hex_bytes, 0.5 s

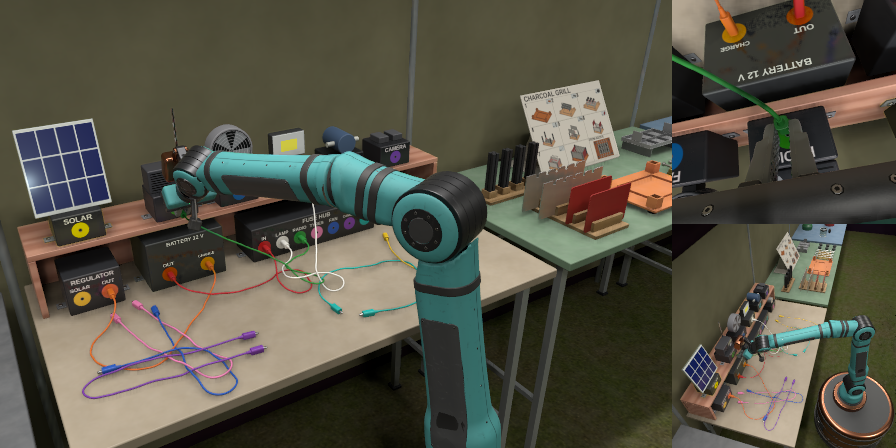R -370 613 1310, -38 69 62, -86 0 -52, 12. Base. Camera 819, 0 45 89, 100 1 0

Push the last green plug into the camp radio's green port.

800800800800800800FF8800800800
